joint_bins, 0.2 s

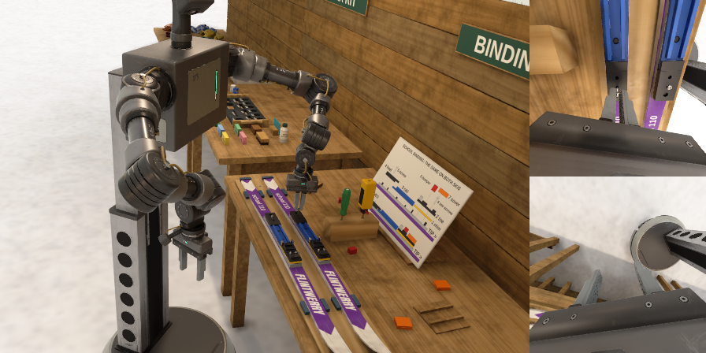R joints 77 56 -121 135 -63 -34 -89, 282 -340 953, 0 0 -100, -95 31 0, 58. L joints 75 31 -112 107 -65 -20 97, 421 219 920, -1 0 -100, -92 -39 1, 8. Torso joints 914. Base. Camera 840 -1385 1836, -30 85 -44, 93 37 8

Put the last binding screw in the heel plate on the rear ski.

128 128 128 128 128 128 127 134 128 126 129 120 127 140 123 12 128 128 128 128
